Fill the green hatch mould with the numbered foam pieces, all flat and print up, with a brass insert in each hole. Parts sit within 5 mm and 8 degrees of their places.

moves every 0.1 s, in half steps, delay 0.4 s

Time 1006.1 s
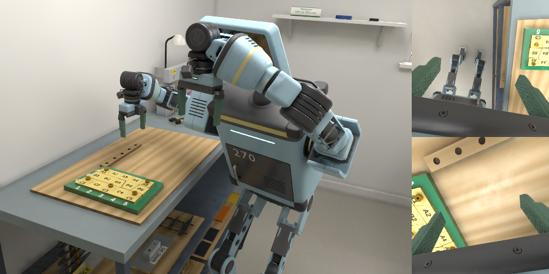C522 R432631577500600500550500587110e459609640 L499575469499600500420499560110e564556446

hold
hold
hold
hold
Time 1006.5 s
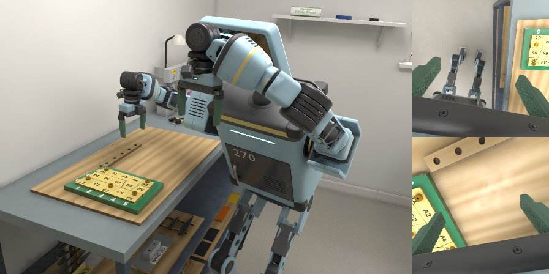C522 R432631577500600500550500587110e459609640 L499575469499600500420499560110e564556446

done
